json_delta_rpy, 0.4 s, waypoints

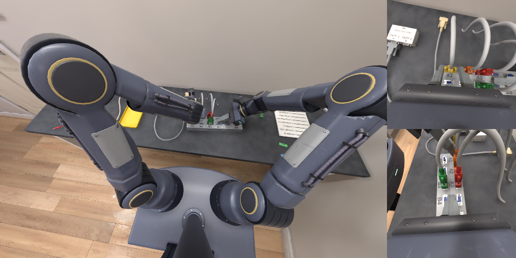R 433 -79 851, -7 70 -71, 99 11 0, 0. L 432 65 885, 57 6 -82, 11 -99 0, 37. Camera 38 9 1433, 49 7 -87, 14 -99 0

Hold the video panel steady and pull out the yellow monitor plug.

{"right": {"position": {"x": -0.6, "y": 0.5, "z": -10.5}, "rotation": {"roll": -0.1, "pitch": 0.1, "yaw": 0.0}}, "left": {"position": {"x": 3.0, "y": -0.1, "z": -3.1}, "rotation": {"roll": 0.0, "pitch": -0.1, "yaw": 0.0}}}
